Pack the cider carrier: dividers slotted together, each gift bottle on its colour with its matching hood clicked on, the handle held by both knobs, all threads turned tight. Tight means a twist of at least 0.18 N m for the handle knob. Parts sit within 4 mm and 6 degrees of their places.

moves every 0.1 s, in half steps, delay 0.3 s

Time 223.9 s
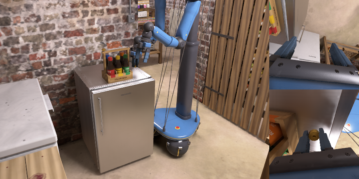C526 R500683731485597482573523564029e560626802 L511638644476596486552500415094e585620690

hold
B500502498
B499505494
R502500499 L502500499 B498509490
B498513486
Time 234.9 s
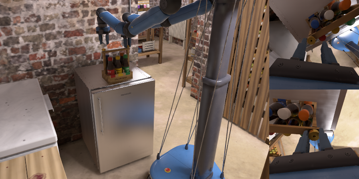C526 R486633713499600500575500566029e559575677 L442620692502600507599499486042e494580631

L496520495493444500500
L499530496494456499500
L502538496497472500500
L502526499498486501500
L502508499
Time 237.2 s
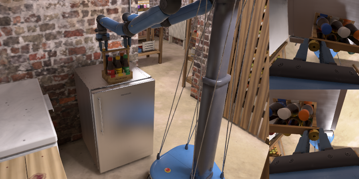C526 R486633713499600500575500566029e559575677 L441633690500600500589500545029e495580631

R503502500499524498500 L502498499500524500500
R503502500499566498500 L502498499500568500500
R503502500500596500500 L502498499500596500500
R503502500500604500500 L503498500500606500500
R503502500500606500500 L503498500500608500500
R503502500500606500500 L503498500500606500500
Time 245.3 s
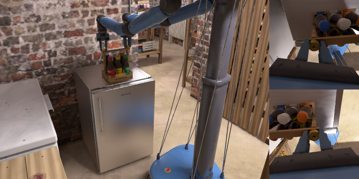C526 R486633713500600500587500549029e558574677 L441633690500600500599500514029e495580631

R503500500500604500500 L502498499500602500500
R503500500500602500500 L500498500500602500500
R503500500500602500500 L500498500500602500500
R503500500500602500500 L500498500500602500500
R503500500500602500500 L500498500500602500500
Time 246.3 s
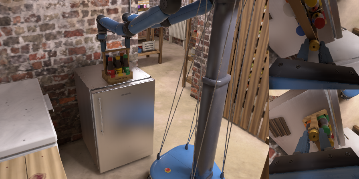C526 R487634713500600500507500400029e558575677 L441633690500600500469500405029e495580631

R503500500500602500500 L500498500500602500500
R503500500500602500500 L500498500500602500500
R503500500500604500500 L500498500500602500500
R503500500500604500500 L500498500500602500500
R503500500500602500500 L500498500500602500500
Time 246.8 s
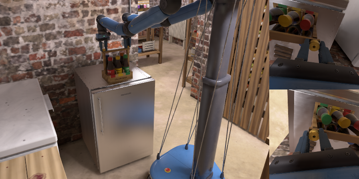C526 R487634713500600500421500439029e558574677 L441633690500600500404500473029e495580631

R503498500500602500500 L501498502500602500500
R503498500500602500500 L501498502500602500500
R503498500500602500500 L500498500500602500500
R503498500500604500500 L502498499500602500500
R503498500500604500500 L502498499500602500500
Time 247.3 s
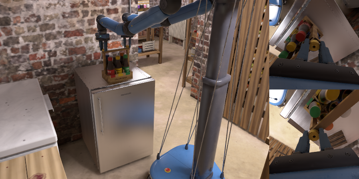C526 R487634713500600500403500523029e558574677 L441633690500600500418500557029e495579631

R504498502500602500500 L502498499500602500500
R504498502500602500500 L503498500500602500500
R504498502500602500500 L503498500500602500500
R503498500500596500500 L502498499500596500500
R503498500500560500500 L502498499500558500500
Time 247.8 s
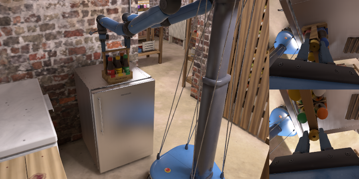C526 R486634713500600500474500597029e558574677 L441633690500600500511500599029e495579631

R503498500500520500500 L502498499500520500500
hold
hold
hold
hold
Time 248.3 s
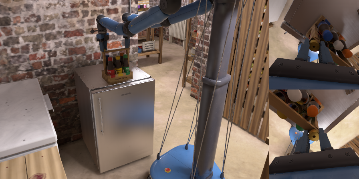C526 R486634713500600500520500598029e558574677 L441634690500600500555500584029e495580631

L503496500
hold
hold
R503498500500500500510 L504496499500500500510
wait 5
R500500500500476500500 L499500498500476500500
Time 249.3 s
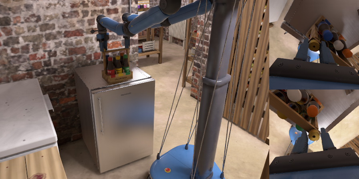C526 R487634713500600500520500598039e558574677 L441633690500600500555500584039e495580631

R500500500500436500500 L497500500500434500500
R500500500500408500500 L497500500500406500500
R502500499500400500500 L500498500500400500500
R502498499501398502500 L502498499500398500500
R502498499500398500500 L503498500501398502500
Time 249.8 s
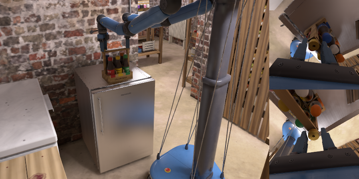C526 R487634713500600500478500598039e558574677 L441633690500600500515500599039e495579631

R500498500500398500500 L502500499500398500500
R499498498500398500500 L502500499500398500500
R500500500500398500500 L500500500500398500500
R500500500500398500500 L500500500500400500500
R500500500500398500500 L500498500500400500500
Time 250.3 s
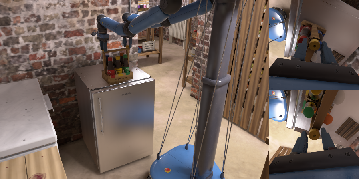C526 R487634713500600500407500536039e558574677 L441633690500600500426500567039e495580631

R502500499500398500500 L502498499500398500500
R502498499500398500500 L502498499500398500500
R502498499500398500500 L500500500500398500500
R500498500500398500500 L500500500500398500500
R500500500500400500500 L500498500500398500500
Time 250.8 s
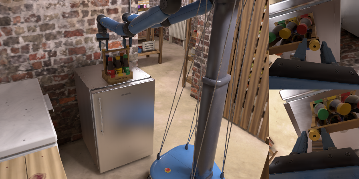C526 R487634713500600500418500442039e558574677 L441633690500600500403500476039e495580631

R500500500500400500500 L500498500500398500500
R502500499500398500500 L502500499500398500500
R502498499500398500500 L502500499500398500500
R502498499500398500500 L502498499500398500500
R500498500500398500500 L500498500501398502500
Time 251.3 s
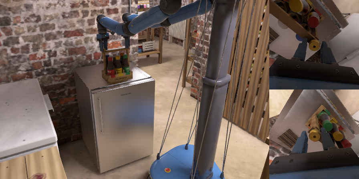C526 R487634713500600500503500400039e558574677 L441633690500600500466500406039e495580631

R500500500500398500500 L500500500501398502500
R500500500500398500500 L500500500500400500500
R500500500501398502500 L500498500500400500500
R500498500501398502500 L500498500500398500500
R502500499500400500500 L502500499500398500500
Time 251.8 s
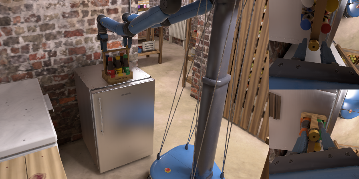C526 R487634713500600500585499447039e558574677 L441633690500600500559500420039e495580631

R502498499500400500500 L502498499501398502500
R500498500500398500500 L502498499501398502500
R500498500500422500500 L500500500500422500500
R500498500500464500500 L500500500500464500500
hold
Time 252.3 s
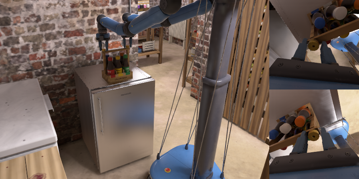C526 R487634713500600500591500541039e558574677 L441633690499600500600501505039e495580631

L500500500500500500500
R502500499500500500480 L502500499500500500480
hold
hold
hold
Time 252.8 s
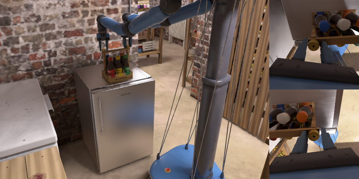C526 R487633713500600500584500555039e558574677 L441633690500600500598500521039e495580631

hold
hold
hold
hold
R503498500500524500500 L503500500499524498500
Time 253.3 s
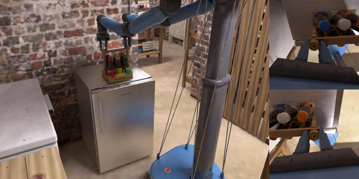C526 R487634713500600500584500555029e558574677 L441633690499600500598501521029e495580631

R503498500500566500500 L503500500499566498500
R503498500500592500500 L503500500500592500500
R503498500500602500500 L503500500502600499500
R503498500500602500500 L503500500500602500500
R503498500500602500500 L503500500500602500500
R503498500500602500500 L503500500500602500500
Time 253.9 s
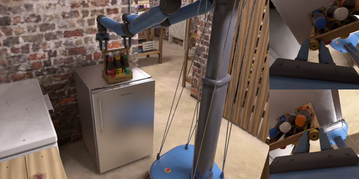C526 R487634713500600500600500506029e558575677 L441633690500600500595500469029e495580631

R503498500500602500500 L503498500500602500500
R503498500500602500500 L503498500500602500500
R503498500500604500500 L503498500500602500500
R503498500500602500500 L504498499500602500500
R503498500500602500500 L504498499500602500500
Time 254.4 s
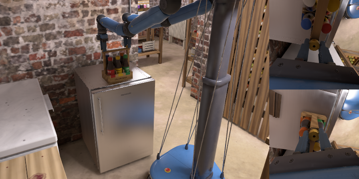C526 R487634713500600500561500420029e558575677 L441633690500600500527500404029e495580631

R503498500500602500500 L504498499498602501500
R503498500500602500500 L504498499498602501500
R503498500500602500500 L504498499500602500500
R503498500500602500500 L504498499500602500500
R503498500500602500500 L504498499498602501500
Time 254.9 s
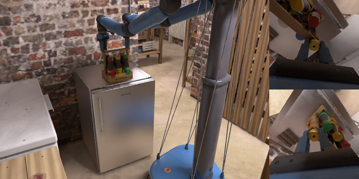C526 R487634713500600500476500403029e559575677 L441633690500600500443500418029e495580631

R503498500500602500500 L502498499498602501500
R503498500500602500500 L502498499500602500500
R503498500500602500500 L502498499500600500500
R503498500500602500500 L502498499500600500500
R503498500500602500500 L502498499500602500500
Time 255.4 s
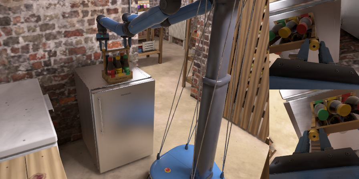C526 R487634713500600500406500466029e558574677 L441633690500600500400500502029e495580631

R503498500500602500500 L502498499500602500500
R503498500500602500500 L502498499500602500500
R503498500500602500500 L502498499501602502500
R503498500500602500500 L502498499501602502500
R503498500500602500500 L502498499500602500500
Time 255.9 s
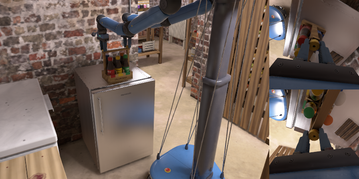C526 R487634713500600500426500567029e558574677 L441633690500600500454500589029e495580631

R503498500500602500500 L503498500500602500500
R503498500500578500500 L503498500500578500500
R503498500500536500500 L502498499500536500500
L502498499500510500500
hold
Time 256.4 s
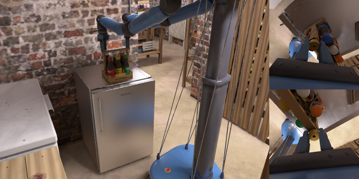C526 R487634713500600500511500599029e558574677 L441633690500600500546500589029e495580631

R503498500500500500500
R503498500500500500510 L502498499500500500510
hold
hold
hold
hold
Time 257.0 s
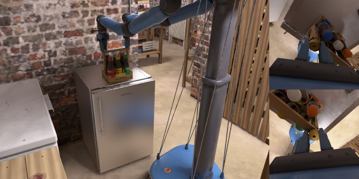C526 R487634713500600500521500598030e558574677 L441633690500600500554500584029e495580631

hold
R499500498500476500500 L500498500500476500500
R500498500500436500500 L500498500500434500500
R500498500500408500500 L500500500500406500500
R500500500500398500500 L500500500500400500500
